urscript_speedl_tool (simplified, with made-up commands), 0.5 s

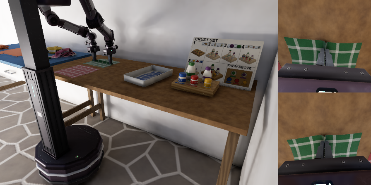R -256 411 1578, 0 100 0, -58 0 -81, 2. L -422 411 1696, 0 100 0, 58 0 81, 2. Base. Camera 1232, 0 41 91, 100 1 0

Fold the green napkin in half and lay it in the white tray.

right: speedl(in_tool([0.001, 0.002, -0.127, 0.01, 0.00, 0.00]), a=5)
right: rq_move(248)
left: speedl(in_tool([-0.001, -0.001, -0.127, 0.00, 0.00, 0.00]), a=5)
left: rq_move(248)
set_base([0.000, 0.000, 0.000])
